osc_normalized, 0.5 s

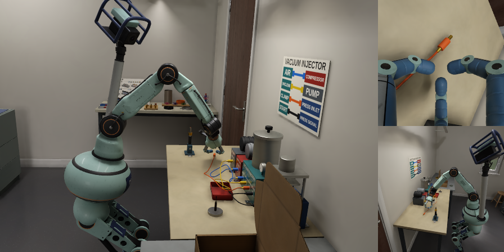R 516 140 856, 21 62 -76, 93 11 34, 21, tips 0 -18 133, 16 9 133, -16 9 132. Base. Camera 204 -1524 1439, 9 96 -25, 100 -8 4

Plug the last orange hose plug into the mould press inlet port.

[0.004, 0.059, -0.063, -0.004, 0.001, 0.008, 0.71, 0.000, 0.000, 0.000, 0.000, 0.000, 0.000, 0.000, 0.000, 0.000, 0.000, 0.000, 0.000]
